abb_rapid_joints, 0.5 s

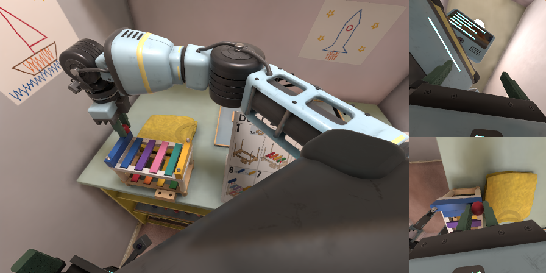R joints 114 2 -90 59 -89 91 -2, 582 4 179, 0 0 -100, 85 -52 0, 26. L joints 1 6 -28 126 164 -72 26, 225 92 306, 0 -20 98, 77 63 13, 110. Torso joints 442. Base. Head -30 50. Camera 161 -39 550, 56 -32 -76, -50 -87 0
T_ROB_R: MoveAbsJ [113.6,2.2,-89.9,58.5,-89.2,90.6,-2.2], vmax, fine, tool0;
T_ROB_R: g_MoveTo 26.0;
T_ROB_L: MoveAbsJ [0.6,5.9,-27.6,125.8,163.9,-71.7,26.4], vmax, fine, tool0;
T_ROB_L: g_MoveTo 110.0;
Set_torso [441.6];
Set_base [0.0,0.0,0.0];
Set_head [-30.1,49.9];

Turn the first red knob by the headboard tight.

T_ROB_R: MoveAbsJ [113.6,2.2,-89.9,58.5,-89.2,90.6,-1.9], vmax, fine, tool0;
T_ROB_R: g_MoveTo 41.0;
